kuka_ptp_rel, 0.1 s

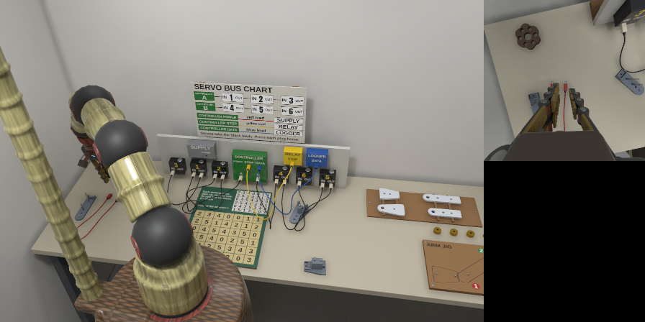R joints -47 53 30 49 -12 42 60, 592 536 123, 17 -3 -98, -8 -100 1, 21. Torso joints 359. Base. Camera -543 -373 1264, 74 24 -63, 27 -96 -5

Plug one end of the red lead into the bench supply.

PTP_REL {A1 -0.62, A2 2.53, A3 -0.88, A4 -1.89, A5 -0.02, A6 0.31, A7 0.60}
